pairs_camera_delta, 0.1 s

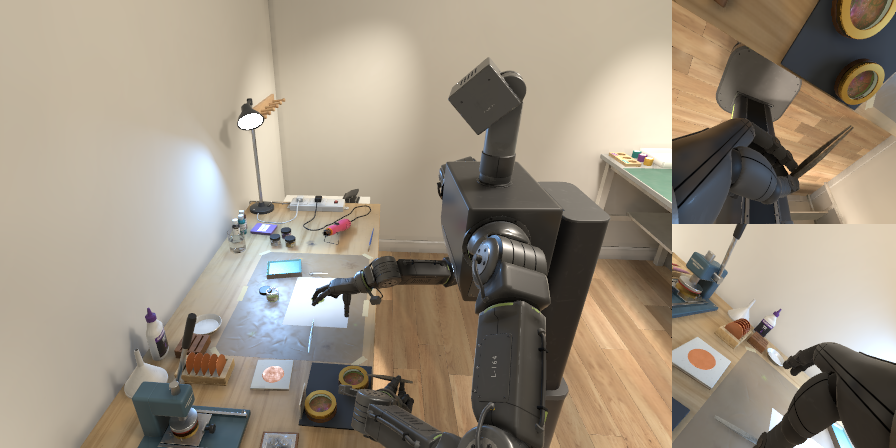R -15 242 1220, -34 81 48, -93 -37 -4, 81, tips 13 -10 103, 20 89 104, 6 90 105, -9 34 55, -18 33 50. L 145 370 987, 41 -42 81, -18 -91 -38, 2, tips 12 -32 105, 20 -47 105, 5 -46 105, -8 -34 52, -18 -33 47. Base. Camera 1693, -3 -89 -46

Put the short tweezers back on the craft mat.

R: position x=+0 y=+0 z=+0 thumb thumb_x=+0 thumb_y=+0 thumb_z=-1 index index_x=+1 index_y=+0 index_z=+0 middle middle_x=+0 middle_y=+0 middle_z=+0 ring ring_x=+0 ring_y=+0 ring_z=+0 little little_x=+0 little_y=+0 little_z=+0 | L: position x=-1 y=+0 z=+0 grip=-2 thumb thumb_x=+0 thumb_y=-4 thumb_z=-1 index index_x=+0 index_y=+2 index_z=-1 middle middle_x=+0 middle_y=+2 middle_z=-1 ring ring_x=+0 ring_y=+0 ring_z=+0 little little_x=+0 little_y=+0 little_z=+0 | base forward=-1 left=-1 turn_left=-6.6
